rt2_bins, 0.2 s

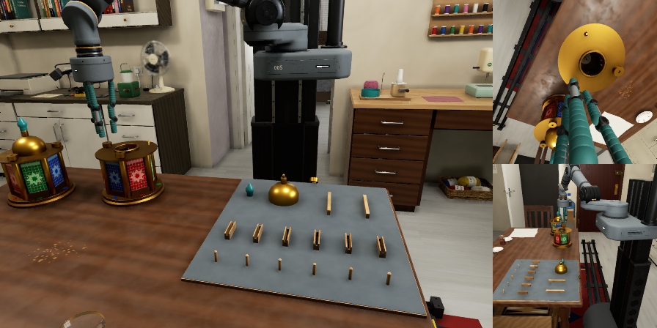R 320 -515 190, 1 -1 -100, 36 93 0, 33. Base. Camera 1176 -21 430, -92 -10 -37, -9 100 -4

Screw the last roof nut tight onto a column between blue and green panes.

0 128 128 130 128 128 128 189 128 128 128
